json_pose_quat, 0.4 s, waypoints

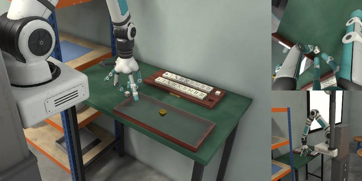R 471 48 36, -1 -5 -100, 99 -15 0, 30, tips 0 -23 147, 111 -36 131, 13 19 147, -14 18 147, -113 -37 129. Base. Camera -209 -632 612, 63 58 -52, 68 -73 1
{"arm": {"position": [0.471, 0.048, 0.036], "rotation": [0.016, 0.759, 0.651, -0.022], "gripper": 0.030, "thumb": [0.000, -0.023, 0.147], "index": [0.111, -0.036, 0.131], "middle": [0.013, 0.019, 0.147], "ring": [-0.014, 0.018, 0.147], "little": [-0.113, -0.037, 0.129]}, "base": [0.000, 0.000, 0.000]}

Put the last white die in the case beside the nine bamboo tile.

{"arm": {"position": [0.471, 0.048, 0.021], "gripper": 0.020, "thumb": [0.000, -0.017, 0.147], "index": [0.112, -0.036, 0.129], "middle": [0.010, 0.014, 0.147], "ring": [-0.011, 0.014, 0.147], "little": [-0.112, -0.037, 0.130]}}
